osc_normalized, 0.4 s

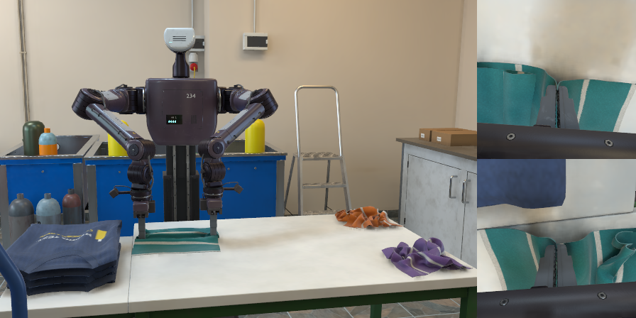R 534 -159 835, 0 0 -100, -100 0 0, 2. L 528 79 835, 0 0 -100, 100 0 0, 2. Base. Camera 2176 -100 1349, -97 16 -16, 16 99 0

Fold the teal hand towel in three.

[-0.176, 0.011, 0.251, 0.000, 0.000, 0.000, 1.00, -0.170, 0.014, 0.252, 0.000, 0.000, 0.000, 1.00, 0.000, 0.000, 0.000]
